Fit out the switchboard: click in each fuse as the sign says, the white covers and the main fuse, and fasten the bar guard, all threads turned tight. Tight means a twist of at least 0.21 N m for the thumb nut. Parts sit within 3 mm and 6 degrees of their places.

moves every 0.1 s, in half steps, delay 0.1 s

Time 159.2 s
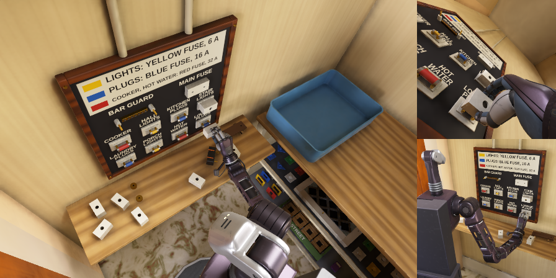C556 R525738414444500583500400500029t512518604i520559605m504559605r491535547l482535542e578746321

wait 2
R495498503
R493498507498498500500
R488498512
R484500517498498502500
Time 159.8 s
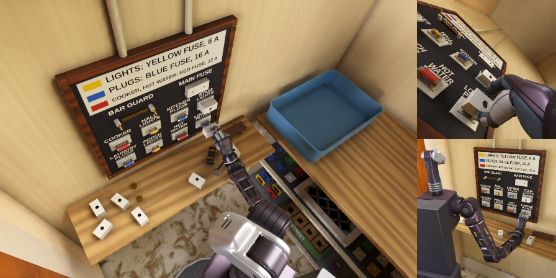C556 R524738415443500582500400501029t512518604i520559605m504559605r491535547l482535542e577746322

R484500519
R484498517
R485498515
R486500518
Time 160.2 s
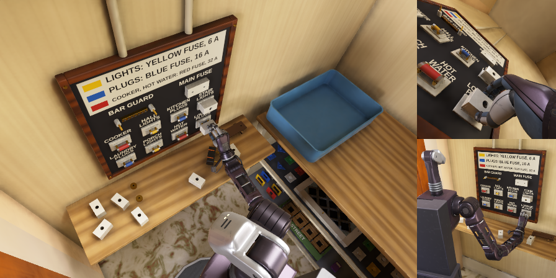C556 R521739419443501582501400502029t512518604i520559605m504559605r491535547l482535542e575746326

R486500518
R486500518
R486500518
R481500523
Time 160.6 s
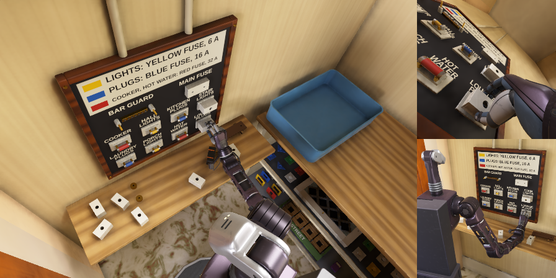C556 R519739422443500582501400501029t512517604i520559605m504559604r491535547l482535542e572745329

R481502527
R478502528
hold
hold
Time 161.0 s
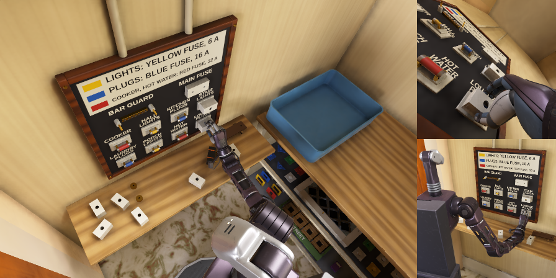C556 R519738423443500582502400501029t512516604i520557604m504557603r491535547l482535542e570745331

hold
R489504514t502521495i499491498m500492498r500501500
R495502505t501500500i500499500m500499500r500500499
R498502498t500498500i500502500m500502500r500499500
R503500493t500496500i500504500m500503500r500499500
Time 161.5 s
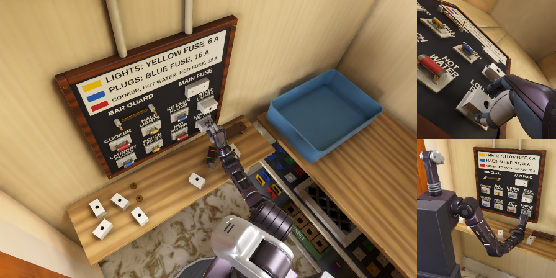C556 R519738423443500582501400501030t512515604i520558605m505558603r491535547l482535542e571745331

R509500483t500490499i500510500m500510501r500500501l500500501
R513500474498500498500t500480499i500525500m500526501r500501504l500499502
R515500464497500495500t501476498i500526500m500530501r500499504l500498505
R515502456492498490500t500483499i500517500m501521501r500499503l500499503
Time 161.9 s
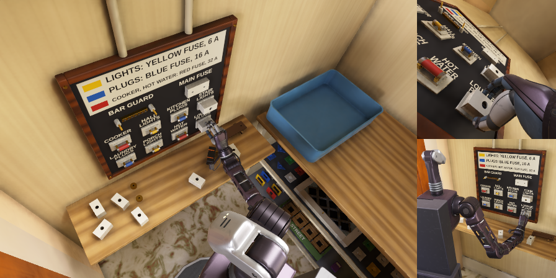C556 R520739420443501582500400502051t512506604i520570605m505569604r492535548l482535543e574746327

R509508453483494482500i500508499m501508500r500499505
R503512452476492475500t500499500l501500501
R493516450470490468500
R486520448465488461500l500500501
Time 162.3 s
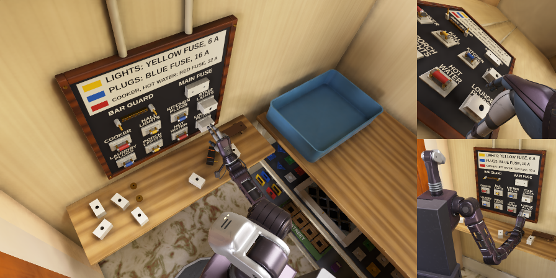C556 R522741411441517579489402513081t512489603i520588605m505590605r492534554l482534546e584745318

R481522449461488458500r500500501l500500501
R481522451460488455500l500500501
R479522451458488455500l500500501
R479524451458486455500l500500501
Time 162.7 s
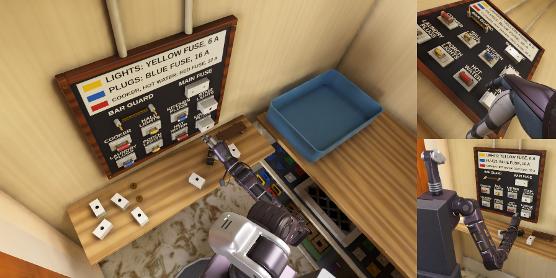C556 R520746400446554565460416536081t513490603i520588605m505590605r492534555l482533548e596739314

R479526451458486455500l500500501
R479526453458488455500
R477526453460488455500l501500501
R477526453460486455500
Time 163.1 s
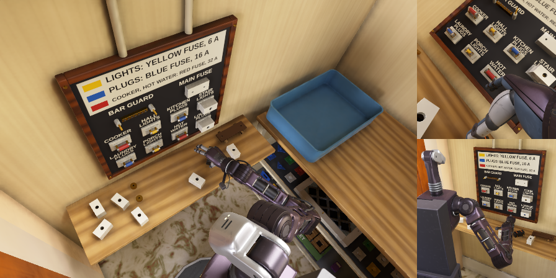C556 R516752390463584539433446552081t513489603i520588605m505590605r492534556l482533549e603731323

R477528453458486455500
R478528455459488457500
R485528464468492465500
R490528476478494475500
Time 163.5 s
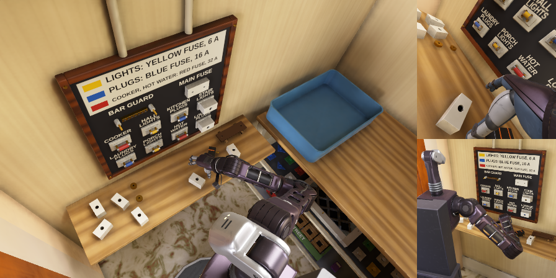C556 R512759379489599510418486555081t513489603i520588605m505590605r492534556l482533549e599724341

R494522487
R497516495496498497500
R498508498
hold
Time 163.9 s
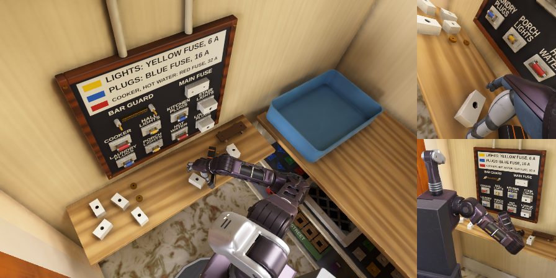C556 R511763376500600500415500553081t513490603i520588605m505590605r492534556l482533549e596723345

hold
hold
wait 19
R496506497t500510501i500495500m500495500
R495512493
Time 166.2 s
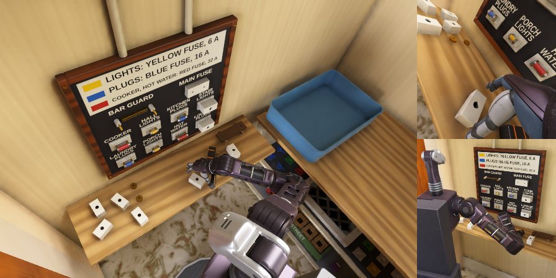C556 R511764375500600500415500553081t513490603i520588605m505590605r492534556l482533549e596724345

R494518491500498498500i500496500m500495500
R495522493t500506500i500500499m500495500
R497522495t500507500i500502498m500495500
R498518498t500507500i501503498m500495500
